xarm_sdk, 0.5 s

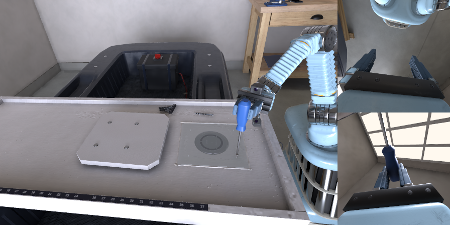R 448 -644 957, 86 -47 20, 48 88 0, 28. L 310 -31 962, 0 0 -100, 0 100 0, 94. Camera 925 -758 1298, -80 -14 -59, -13 99 -7
right.set_servo_cartesian([448.3, -643.6, 956.8, 1.3, 78.6, -27.2])
right.set_gripper_position(257)
left.set_servo_cartesian([310.4, -30.8, 961.6, 180.0, -0.1, 180.0])
left.set_gripper_position(850)

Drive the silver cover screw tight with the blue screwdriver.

right.set_servo_cartesian([449.9, -643.8, 949.1, -0.6, 80.1, -53.3])
right.set_gripper_position(0)
left.set_servo_cartesian([310.8, -31.0, 961.5, 180.0, 0.0, 180.0])
